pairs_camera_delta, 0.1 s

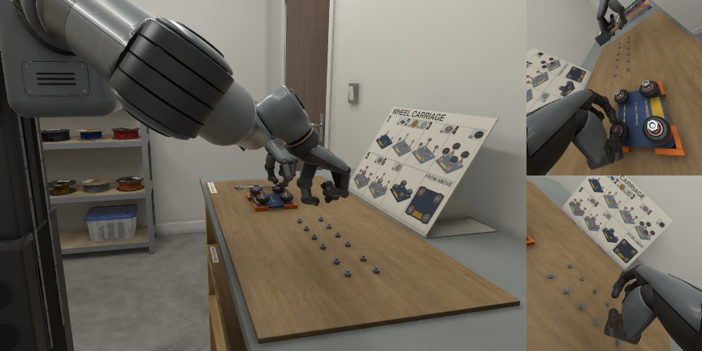R 122 60 799, 0 97 23, 93 -8 37, 8, tips 17 29 108, 25 64 109, 6 43 75, -13 40 66. L 48 30 1145, -1 97 25, -67 -19 72, 7, tips 16 -29 107, 25 -61 109, 6 -45 64, -14 -43 57. Base. Camera 1243, 0 -97 -23

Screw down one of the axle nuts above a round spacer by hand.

R: position x=+0 y=+0 z=+0 grip=+1 thumb thumb_x=-1 thumb_y=-1 thumb_z=+0 index index_x=-1 index_y=+0 index_z=+0 middle middle_x=+0 middle_y=+0 middle_z=+0 ring ring_x=+0 ring_y=+0 ring_z=+0 | L: position x=+0 y=+0 z=+0 rotation rx=-0.5 ry=-26.4 rz=-6.8 grip=-1 thumb thumb_x=+1 thumb_y=-1 thumb_z=+0 index index_x=+0 index_y=-1 index_z=+0 middle middle_x=+0 middle_y=+1 middle_z=+7 ring ring_x=+0 ring_y=+1 ring_z=+5 | base forward=+0 left=+0 turn_left=+0.0
